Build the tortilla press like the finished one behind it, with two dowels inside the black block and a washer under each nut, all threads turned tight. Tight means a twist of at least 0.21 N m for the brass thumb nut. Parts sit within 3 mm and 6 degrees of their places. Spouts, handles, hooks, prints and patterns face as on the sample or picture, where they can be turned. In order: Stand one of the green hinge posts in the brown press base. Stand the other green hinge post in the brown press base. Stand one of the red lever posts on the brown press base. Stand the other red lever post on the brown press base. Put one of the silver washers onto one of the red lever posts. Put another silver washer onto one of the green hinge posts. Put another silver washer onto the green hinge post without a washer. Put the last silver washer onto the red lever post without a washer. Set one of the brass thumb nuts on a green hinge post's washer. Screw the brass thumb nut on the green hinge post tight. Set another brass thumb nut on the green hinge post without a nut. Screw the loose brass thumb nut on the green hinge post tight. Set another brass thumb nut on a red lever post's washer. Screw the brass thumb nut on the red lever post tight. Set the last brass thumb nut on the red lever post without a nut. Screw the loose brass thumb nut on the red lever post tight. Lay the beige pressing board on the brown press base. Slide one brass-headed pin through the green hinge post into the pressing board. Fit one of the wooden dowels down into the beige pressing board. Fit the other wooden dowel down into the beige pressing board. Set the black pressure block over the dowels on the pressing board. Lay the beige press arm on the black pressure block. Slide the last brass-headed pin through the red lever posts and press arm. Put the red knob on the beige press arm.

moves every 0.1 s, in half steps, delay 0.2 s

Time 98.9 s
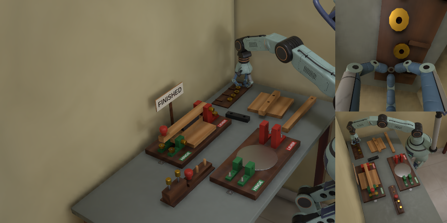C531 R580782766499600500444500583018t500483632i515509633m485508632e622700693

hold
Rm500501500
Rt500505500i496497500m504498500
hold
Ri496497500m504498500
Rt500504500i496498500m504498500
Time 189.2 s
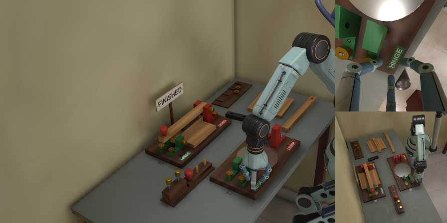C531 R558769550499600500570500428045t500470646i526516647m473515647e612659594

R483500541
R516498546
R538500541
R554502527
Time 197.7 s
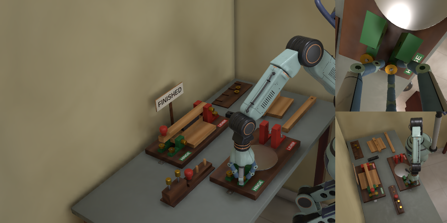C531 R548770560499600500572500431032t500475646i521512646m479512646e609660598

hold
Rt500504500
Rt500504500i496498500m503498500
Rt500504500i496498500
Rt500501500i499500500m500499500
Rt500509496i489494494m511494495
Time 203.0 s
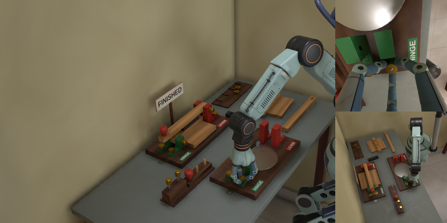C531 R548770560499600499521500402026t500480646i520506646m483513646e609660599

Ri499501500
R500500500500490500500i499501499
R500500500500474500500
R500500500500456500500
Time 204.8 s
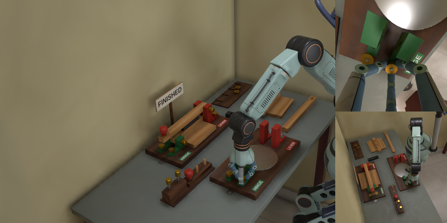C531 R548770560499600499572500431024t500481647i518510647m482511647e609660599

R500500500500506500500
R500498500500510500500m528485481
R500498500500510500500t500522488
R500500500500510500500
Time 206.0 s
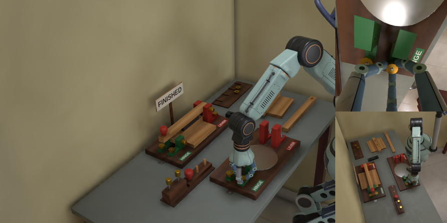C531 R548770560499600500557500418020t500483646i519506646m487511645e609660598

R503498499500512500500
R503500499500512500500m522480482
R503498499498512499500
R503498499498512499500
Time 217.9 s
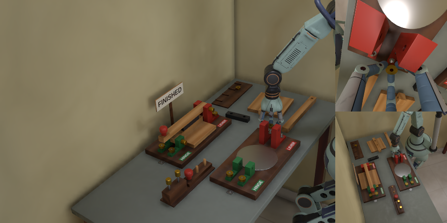C531 R591764637500600500428500569020t500483646i516510646m483510646e648638625

hold
hold
hold
R498502496
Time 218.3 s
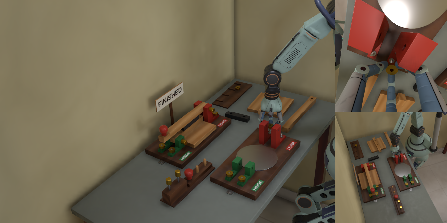C531 R591764637500600500428500569020t500483646i516510646m483510646e648638625

R497504493501502498500
R498504496
R500504500
R502508501
R500512500
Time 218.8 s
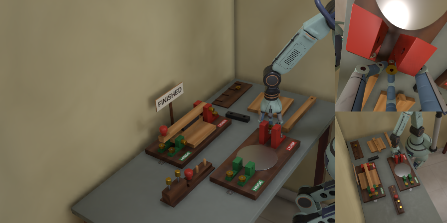C531 R590765636500600500428500570020t500483646i516510646m483510646e647638625

R500512500
R500512500
R500512500
R500512500
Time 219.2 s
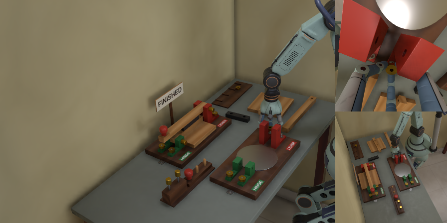C531 R590767636500600500428500570020t500483646i516510646m483510646e645639626

hold
hold
hold
Rt500509496i489495495m513492493
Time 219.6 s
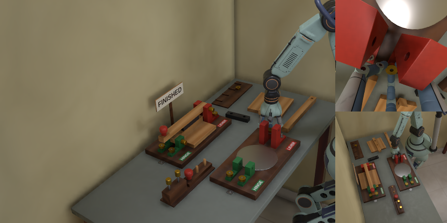C531 R591769636500600500428500570020t500484646i516510646m483510647e643639626

Rt500503499i496498499m505497498
Rt500499500i501500500m499500500
R498502499t500497500i503502500m498501500
Rt500495500i504502500m496502500
Rt500486499i511506500m490506499
Rt500488500i508504501m490506500
Rt500493500i506503500m495503500
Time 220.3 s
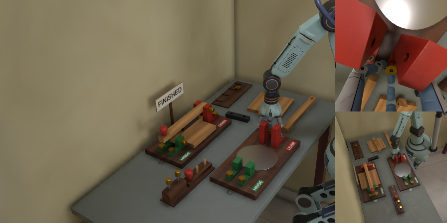C531 R590770636500600500428500570033t500476647i521512646m477513647e643639626

Ri502501500
Rm501499500
R501498503
R508496514499500502500
R512494526498500503500
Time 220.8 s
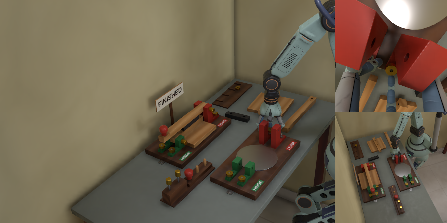C531 R590769636500600500428500570046t500469647i526515646m473516647e643639626

R503496540
R489498543
R481500514
R480502483
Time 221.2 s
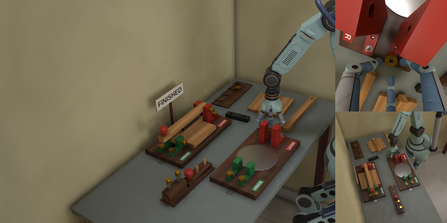C531 R590768644499600499428500570046t500469647i526515646m473515647e644639627

R476500471502500501500
R468500472
R455500481t500506499
R450500497t500508498
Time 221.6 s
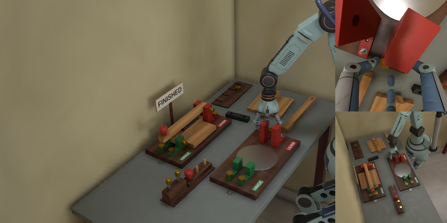C531 R586769639499600500428499570050t500463648i527515646m473515647e641640627

R467500533t500509498
R494502562t500504499
R534500548t500499500
R561500508
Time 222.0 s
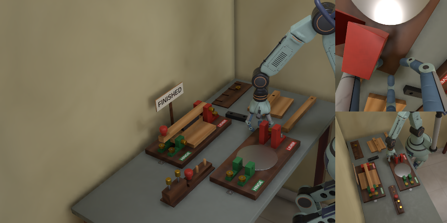C531 R579769645499600499428499570044t500471646i527515646m473515647e636642629

R547498475
R514500459
R489502458t500494502
R467500462t500494502
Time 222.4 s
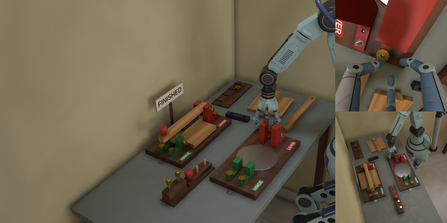C531 R589769644499600500428499569043t500473645i527515646m473515647e642640627

R450502475
R448502496t500505499
R465500532t500507499
R492500561
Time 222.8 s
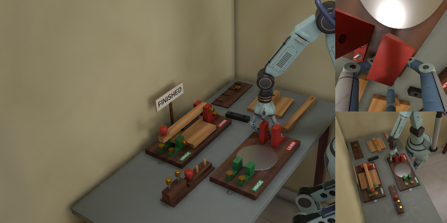C531 R581769638499600500428499570048t500465647i527515646m473515647e637641627

R533500545
R562500511
R546500477t500499500
R514500459
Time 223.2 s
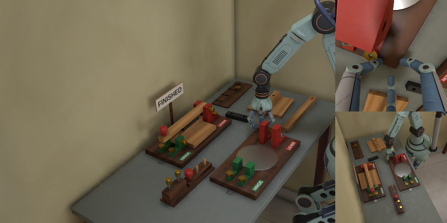C531 R586769647498600499428499570044t500472646i527515646m473515647e640640629

R488500459
R467500462t500497500
R453500477t500503499
R450500497t500506498
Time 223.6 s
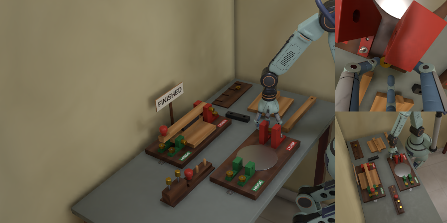C531 R586769639499600500428499569050t500463648i527515646m473515647e641640627

R464500534t500507498
R489502562t500505499
R532500546t500502500
R562500511t500500501
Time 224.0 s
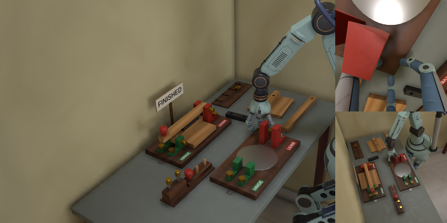C531 R579769645499600499428499570046t500469646i527515646m473515647e636642629

R546500477
R514500459t500497501
R487500456t500494501
R469500463t500495501
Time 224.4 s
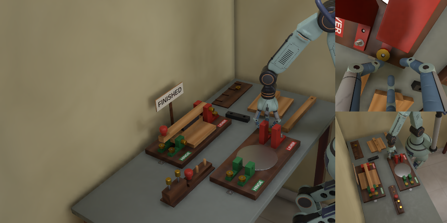C531 R589769644499600500428499569044t500472646i527515646m473515647e642640627

R455500478
R448502496t500504499
R463500531t500507499
R492500561
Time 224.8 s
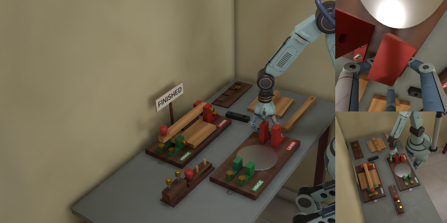C531 R581769638499600500428499570049t500465647i527515646m473515647e637641627

R534500548
R560500510
R546500477
R514500459t500497500
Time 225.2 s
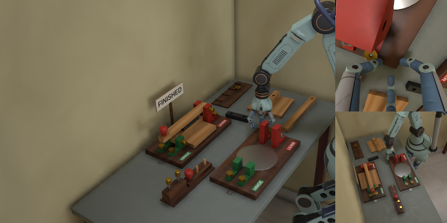C531 R586769647498600499428499570044t500472646i527515646m473515647e640640629

R487500456t500494501
R467500462t500495501
R451502476t500502500
R448502496t500506499
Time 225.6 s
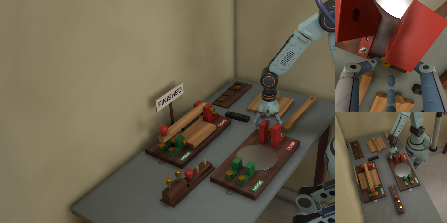C531 R586769639499600500428499569050t500463648i527515646m473515647e641640627

R465500532t500507499
R492500561
R533500545
R562500511
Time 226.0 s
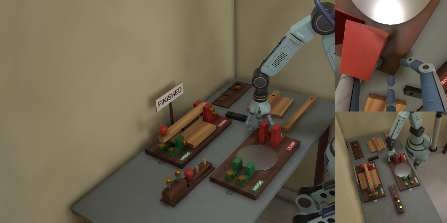C531 R579769645499600499428499570046t500469647i527515646m473515647e636642629

R547500478
R515500458t500497500
R488500459
R468500465t500498500
